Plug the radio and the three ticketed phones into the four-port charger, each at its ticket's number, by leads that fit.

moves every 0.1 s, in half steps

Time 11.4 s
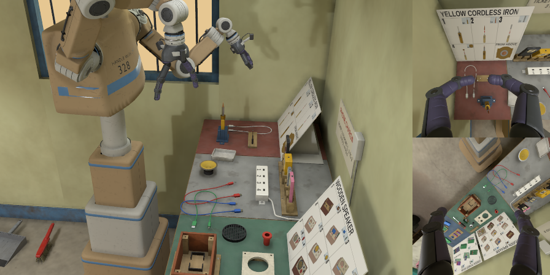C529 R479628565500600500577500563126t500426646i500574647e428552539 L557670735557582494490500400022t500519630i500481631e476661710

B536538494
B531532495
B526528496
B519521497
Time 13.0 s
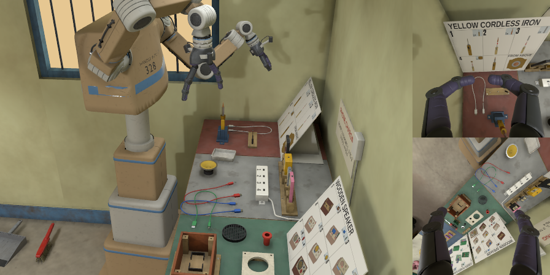C529 R496637577500600500579500562126t500426646i500574647e450565548 L578679746557582493488500401022t500519630i500481631e495670724

R496542502e506544503 L497540500e499544507
R496536502e504542504 L497536500e502540507
R497538500e506542503 L497538500e500540506
R497538500e506542503 L497538500e502540507
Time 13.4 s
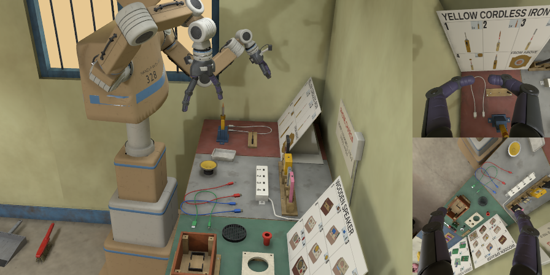C529 R496646577500600500579500562126t500426646i500574647e450575548 L578688746557582493488500401022t500519630i500481631e495679725

R497534500e503538506 L497532500e503538508
R497524500e500532508 L497524500e508534510
R497508500 Le506516508
hold
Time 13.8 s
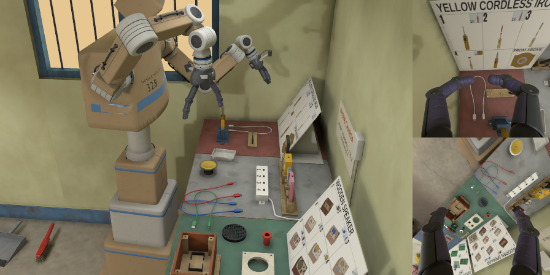C529 R496651577500600500579500562126t500426646i500574647e450581549 L578694746557582493488500401022t500519630i500481631e495686727

hold
hold
hold
L486512504
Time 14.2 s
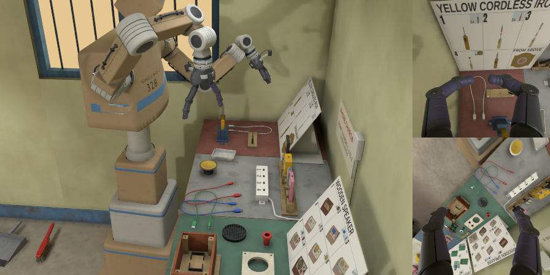C529 R496651577500600500579500562126t500426646i500574647e450581549 L578693746557582493488500401022t500519630i500481631e495686727

L474528508
L460544515
L451556518
L442570523500500503500
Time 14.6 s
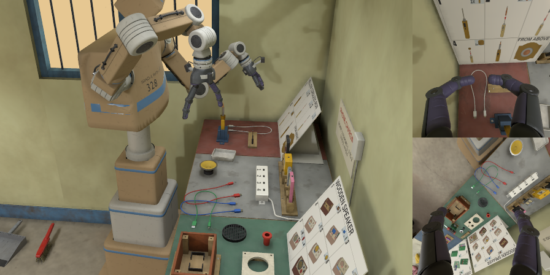C529 R496651577500600500579500562126t500426646i500574647e450581549 L570703749557582493488500401022t500519630i500481631e488692724

R497498500 L435578525502500507500
L435582525504500522500
L439578523505498539500
L443574524505498548500
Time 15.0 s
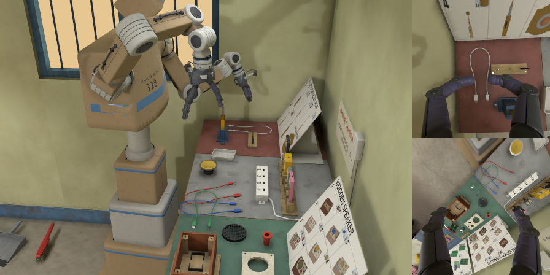C529 R496651577500600500579500562126t500426646i500574647e450581549 L555723754539592495489500401022t500519630i500481631e479697726

L449566524505500551500
L453562519505500551500
L454560518505498551500
L451562518505498551500
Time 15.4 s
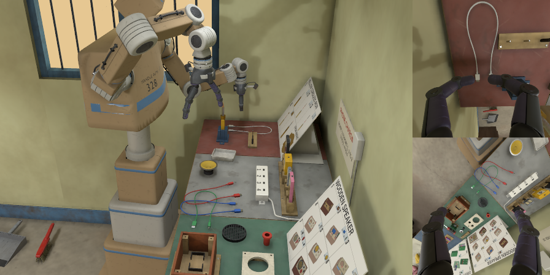C529 R496651577500600500579500562126t500426646i500574647e450581549 L544737759502600499490500401022t500519630i500481631e479696738

L451564518507500549500
L456562516505500542500
L458558516503498535500
L468542512503500524500
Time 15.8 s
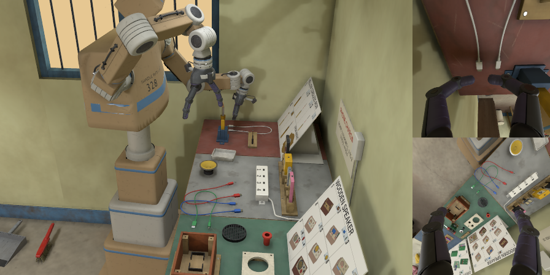C529 R496651577500600500579500562126t500426646i500574647e450581549 L534751762472596502490499400022t500519630i500481631e484692743

L479530508504500514500
L489516503
L494506500501500501500
L496502499
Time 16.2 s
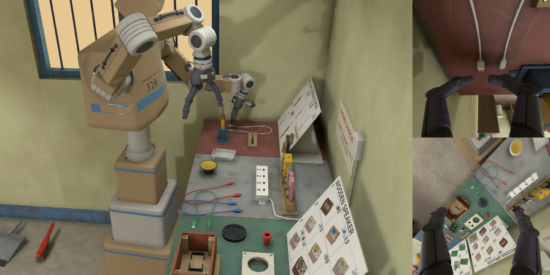C529 R496651577500600500579500562126t500426646i500574647e450581549 L532755763467594504490500400022t500519630i500481631e486691743

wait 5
L499496499
hold
hold
hold
L500508500
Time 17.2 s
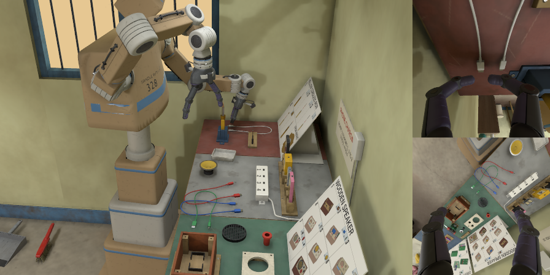C529 R496651577500600500579500562126t500426646i500574647e450581549 L532755763468595504490500400022t500519630i500481631e486691743

L501522501
L503526500
L503526500499500499500
L500524500
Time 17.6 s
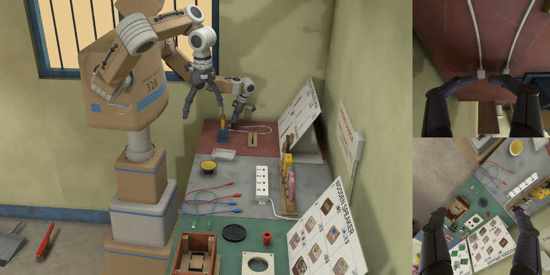C529 R496651577500600500579500562126t500426646i500574647e450581549 L533761763467594503490500400022t500519630i500481631e489689743

L499518501
L497512500
L499504499
L499500501500500500500
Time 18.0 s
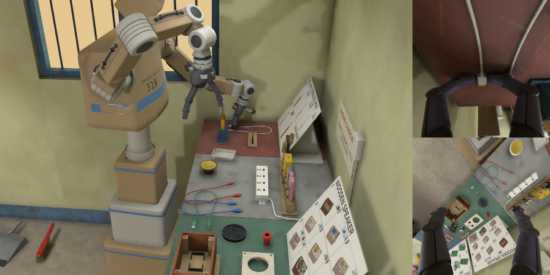C529 R496651577500600500579500562126t500426646i500574647e450581549 L533764763468595503490499400021t500519629i500481631e490688743

L499502504
hold
L497500500t500501501
hold
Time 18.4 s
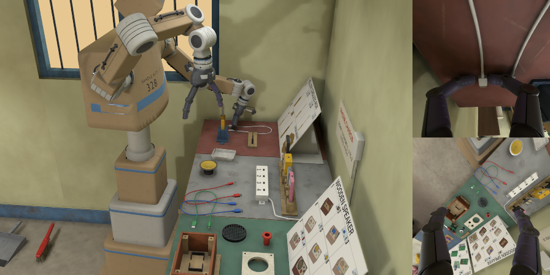C529 R496651577500600500579500562126t500426646i500574647e450581549 L534764764467594502490499400020t500519629i500482630e491687743

hold
Lt500495501i500504501
hold
hold
Lt500497500i500505500
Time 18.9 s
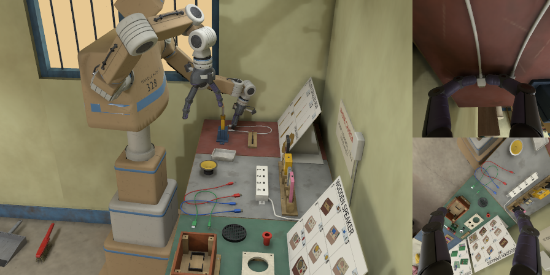C529 R496651577500600500579500562126t500426646i500574647e450581549 L534764764468595503490500400014t500515630i500485630e491687743

Lt500499499i500505498
Lt500494496i500513493
Lt500489492i500520487
Lt500487492i500520487
L496492499t500486492i500521487
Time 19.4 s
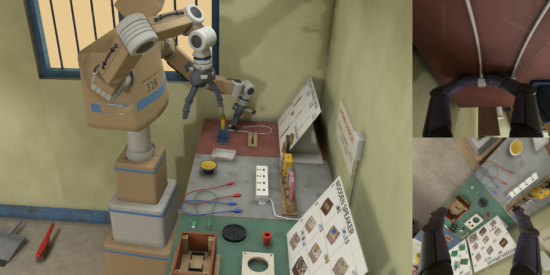C529 R496651577500600500579500562126t500426646i500574647e450581549 L534764764467595503490500400011t500514629i500487629e491687743

L499482499
L500464497500500497500t500488493i500520488
L498444496501500493500t500492495i500515492
L501428493502500483500t500494497i500511494
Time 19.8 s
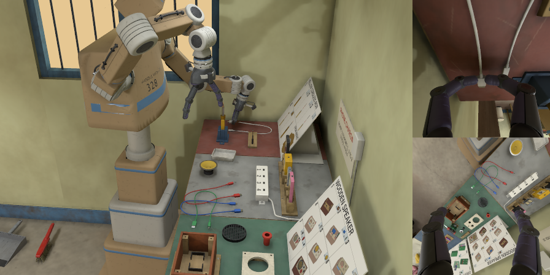C529 R497651577500600500579500562126t500426646i500574647e450581549 L534756764472596503490501400010t500514629i500487630e487690743

L503410484506502470500t500492496i500514493
L507400474509502460500t500490494i500517490
L512398465510502453500t500488493i500519488
L519406455510502450500t500487492i500521486
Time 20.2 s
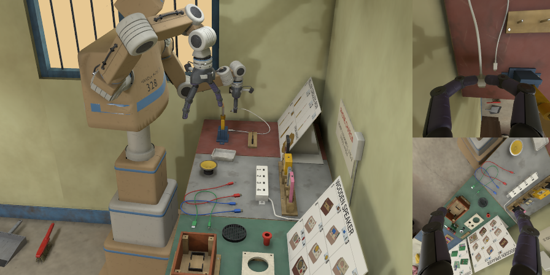C529 R496651577500600500579500562126t500426646i500574647e450581549 L538736758503599511491511401010t500514629i500487630e474698742

L527416446510502447500t500486491i500522485e457520488
L532422443508500446500
L540424447507498444500
L547424459507498444500
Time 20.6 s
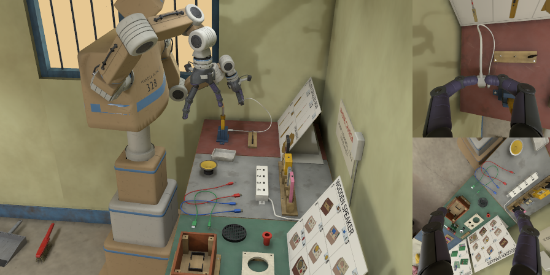C529 R496651577500600500579500562126t500426646i500574647e450581549 L547719747541589518497521402010t500514629i500487630e465701743

L553422477507498444500
L557418500504498445500
L561418525501498445500
L559412539500498446500
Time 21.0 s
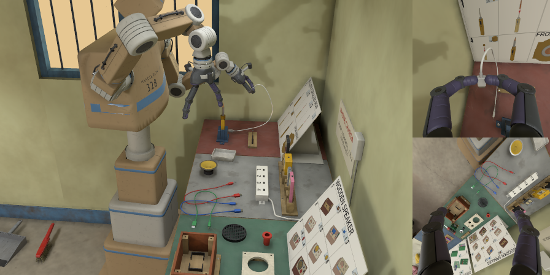C529 R496651577500600500579500562126t500426646i500574647e450581549 L561702750572566522508523403010t500514629i500487630e463699750

L550404543497496449500
L539396538495496452500
L530390530494496459500
L521386524493494466500
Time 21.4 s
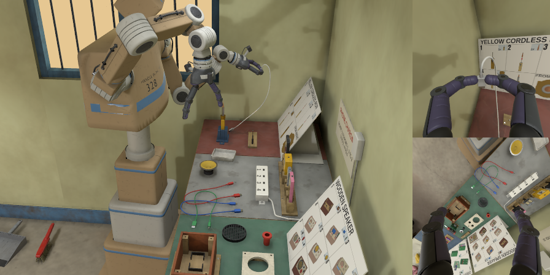C529 R496651577500600500579500562126t500426646i500574647e450581549 L569679756588542522517515403010t500514629i500487630e468702732

L514382521491494471500
L508386515490496475500t500489494i500518489
L503394511489496482500t500493496i500512493
L500408508492496488500t500494497i500510494
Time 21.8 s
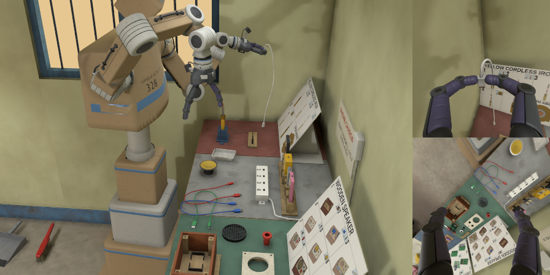C529 R496651577500600500579500562126t500426646i500574647e450581549 L572656759593529522522505403010t500514629i500487630e483695723

L499420507494498492500e546470533
L499434504495498493500e542470519
L499448501496498496500e532474515
L497464500497500497500e522482514
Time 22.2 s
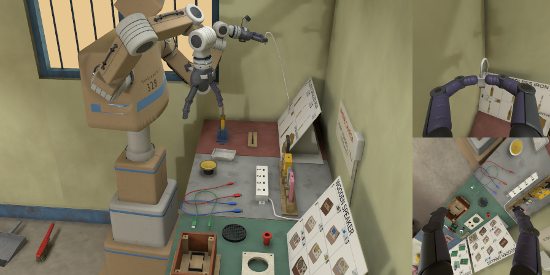C529 R496651577500600500579500562126t500426646i500574647e450581549 L572644760594527523524501403011t500514629i500487630e492689729

L497474500e513488509
L497486500e507494507
L497492500e503496506
Le500500503
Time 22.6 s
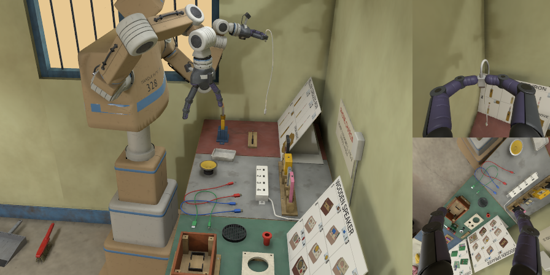C529 R496651577500600500579500562126t500426646i500574647e450581549 L572642760594526522523500403011t500514629i500487630e494687730

hold
hold
hold
hold
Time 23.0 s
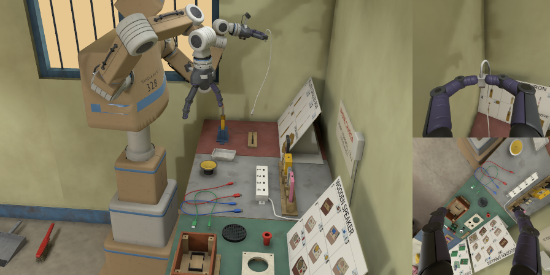C529 R496651577500600500579500562126t500426646i500574647e450581549 L572642760594526522523500403011t500514629i500487630e494687730

hold
hold
hold
hold
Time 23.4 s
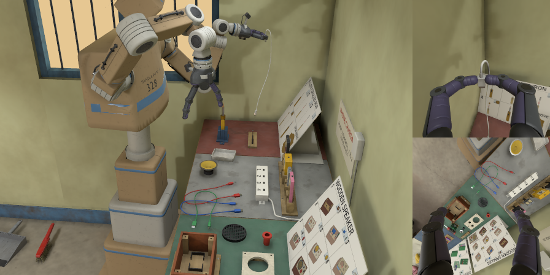C529 R496651577500600500579500562126t500426646i500574647e450581549 L572642760594526522523500403011t500514629i500487630e494687730

hold
hold
hold
hold
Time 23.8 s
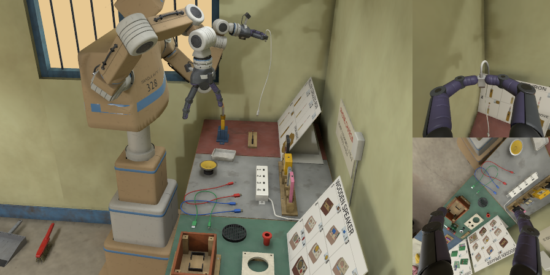C529 R496651577500600500579500562126t500426646i500574647e450581549 L572642760594526522523500403011t500514629i500487630e494687730

hold
hold
hold
hold
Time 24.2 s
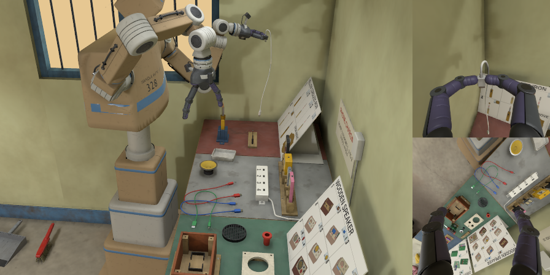C529 R496651577500600500579500562126t500426646i500574647e450581549 L572642760594526522523500403011t500514629i500487630e494687730

hold
hold
hold
hold
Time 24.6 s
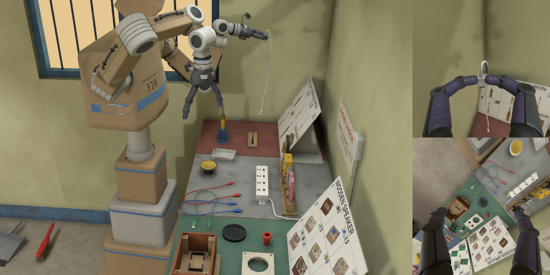C529 R496651577500600500579500562126t500426646i500574647e450581549 L572642760594526522523500403011t500514629i500487630e494687730

hold
hold
hold
hold
